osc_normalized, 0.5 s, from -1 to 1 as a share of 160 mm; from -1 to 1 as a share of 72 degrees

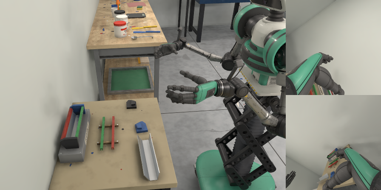R 473 -225 239, 7 100 1, 100 -7 0, 96, tips 15 -12 123, 21 106 124, 4 106 125, -13 107 122, -28 104 102. L 489 374 392, 88 -46 12, -47 -88 5, 96, tips 15 12 123, 21 -106 124, 4 -106 125, -13 -107 122, -28 -104 102. Base. Camera 602 1108 813, 1 -84 -55, -100 0 -2

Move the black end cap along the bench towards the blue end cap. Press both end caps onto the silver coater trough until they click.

[0.002, 0.002, 0.000, 0.000, 0.000, 0.000, -1.00, 0.000, 0.000, 0.000, 0.000, 0.000, 0.000, 0.000, 0.000, 0.000, 0.000, 0.000, 0.000, 0.000, 0.000, 0.000, 0.000, 0.000, 0.000, 0.000, 0.000, 0.000, -1.00, 0.000, 0.000, 0.000, 0.000, 0.000, 0.000, 0.000, 0.000, 0.000, 0.000, 0.000, 0.000, 0.000, 0.000, 0.000, 0.427, 0.141, 0.024]
